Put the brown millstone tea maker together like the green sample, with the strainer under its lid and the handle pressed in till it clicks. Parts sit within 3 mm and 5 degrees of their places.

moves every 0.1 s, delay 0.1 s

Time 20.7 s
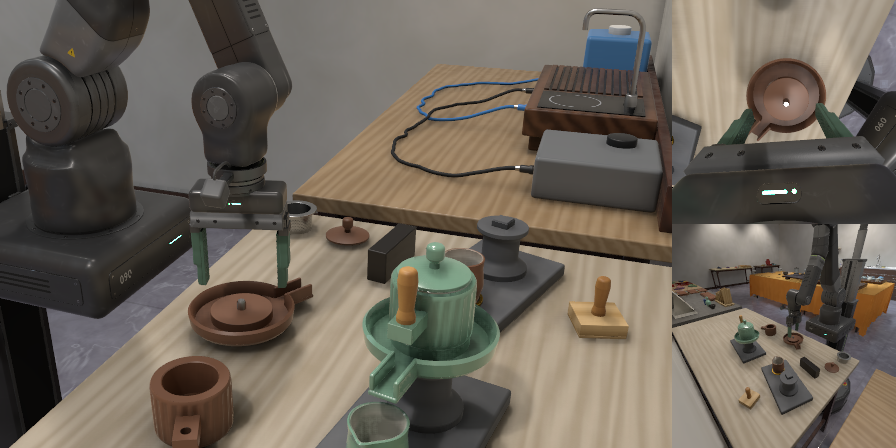C524 R471613455501600500400501507089e454466479

hold
hold
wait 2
R501499501
hold
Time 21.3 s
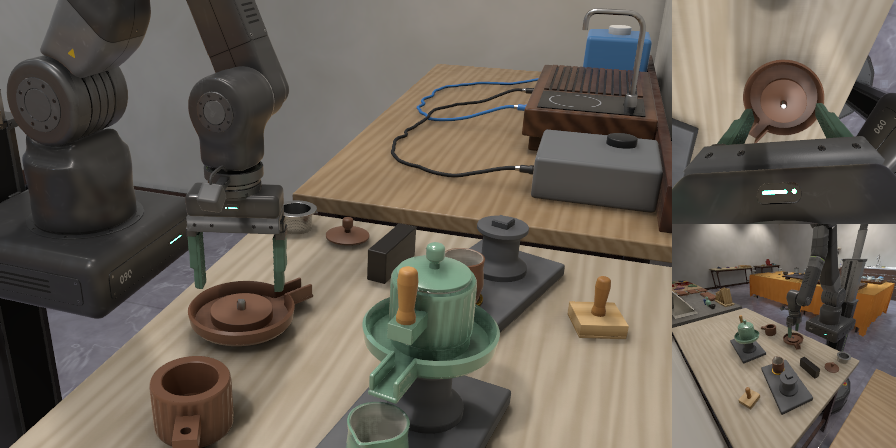C524 R470613455500600500400500507089e455467479

R500500501
hold
hold
R499506500
R499513499
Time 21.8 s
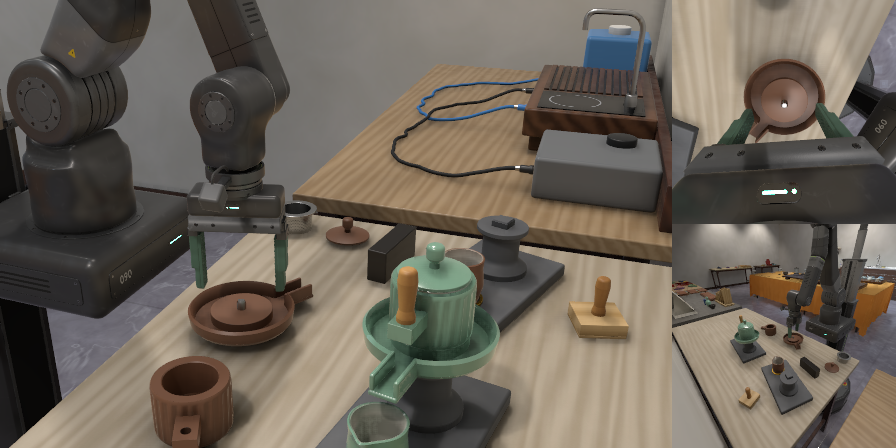C524 R471613455500600500400500507089e455467479

R499519499
R499520500
R499516500
R500511500
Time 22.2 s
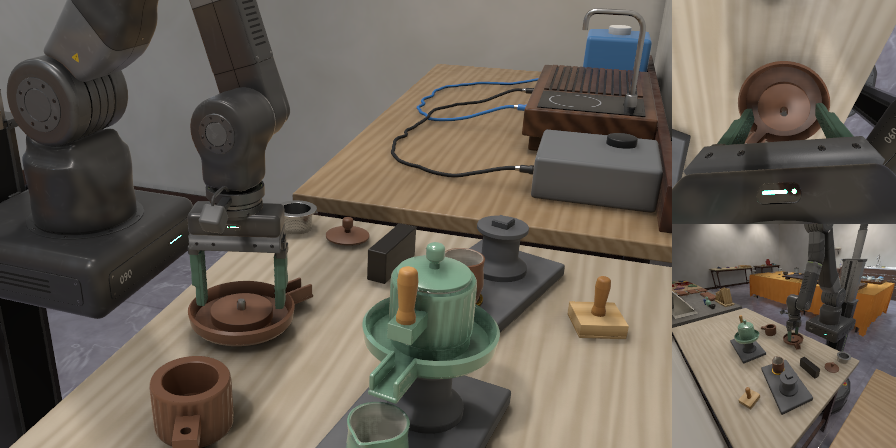C524 R470621454500600500400500507089e463472475

hold
R499501501
R499500501
R499500500500500500460
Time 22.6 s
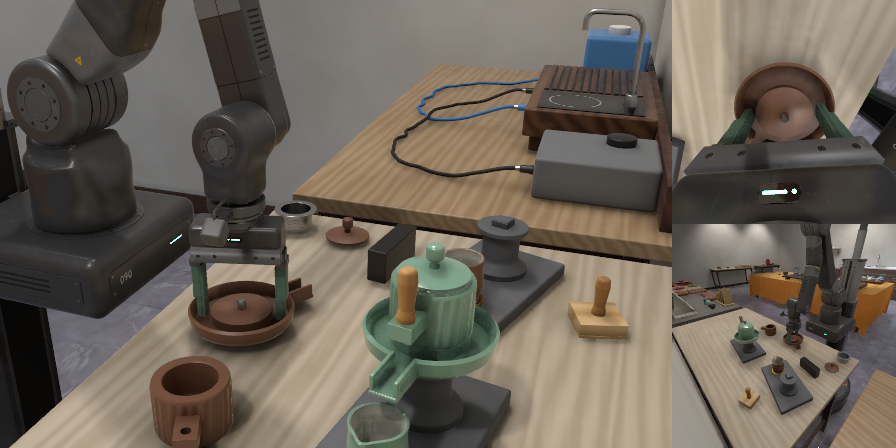C524 R470624454500600500400500507089e466475474

R500500500500500500460
R500500500500500500460
R499500501500500500460
R499500500500500500490
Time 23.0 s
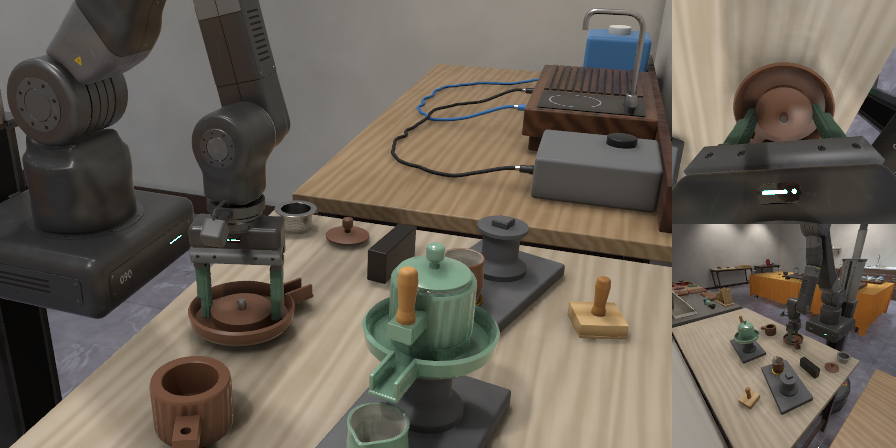C524 R470624454500600500400500507078e467475474

R499500500500500500490
R499500500500500500490
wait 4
R500491501500496500500
R502481501500491500500
